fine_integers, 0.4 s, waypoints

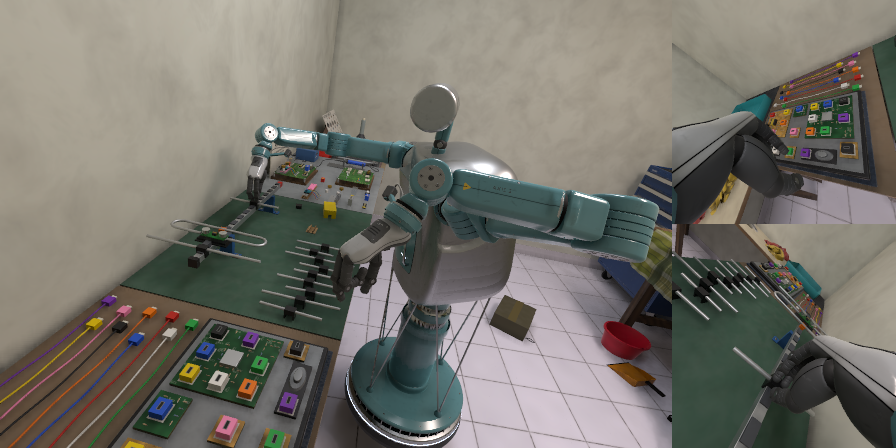R 647 -184 898, 1 0 -100, 25 97 0, 7, tips 16 37 123, 23 58 124, 7 59 124. L 385 471 1017, 0 0 -100, -86 -50 0, 21, tips 15 -22 124, 15 -72 125, 7 -43 74. Base. Camera 490 955 1376, -11 -89 -44, -99 5 14
64684,-18376,89757,3868,31064,-17,713,1553,3679,12315,2326,5840,12430,665,5944,12428,38466,47142,101671,-27227,15661,-8,2075,1528,-2185,12423,1487,-7211,12539,667,-4308,7414,0,0,0

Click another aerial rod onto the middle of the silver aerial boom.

64652,-18529,88033,3883,31080,-106,1208,1557,3368,12386,2415,6131,12600,644,6123,12575,38521,47147,101614,-27229,15662,3,2062,1549,-2204,12423,1504,-7221,12573,662,-4324,7358,-2,4,-2
